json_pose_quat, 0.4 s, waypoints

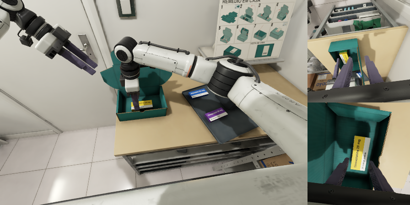R 499 24 911, 0 0 -100, -100 0 0, 58. L 598 189 1051, -1 -55 -84, 100 0 -1, 36. Base. Head -8 52. Camera 144 -10 1353, 61 -9 -79, -14 -99 0
{"right": {"position": [0.499, 0.024, 0.911], "rotation": [0.000, 0.707, -0.707, -0.001], "gripper": 0.058}, "left": {"position": [0.598, 0.189, 1.051], "rotation": [0.198, 0.678, 0.678, -0.205], "gripper": 0.036}, "base": [0.000, 0.000, 0.000], "head": [-0.140, 0.909]}

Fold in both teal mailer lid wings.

{"right": {"position": [0.500, -0.043, 0.987], "rotation": [-0.028, 0.706, -0.707, -0.029], "gripper": 0.055}, "left": {"position": [0.597, 0.189, 1.051]}, "head": [-0.142, 0.908]}
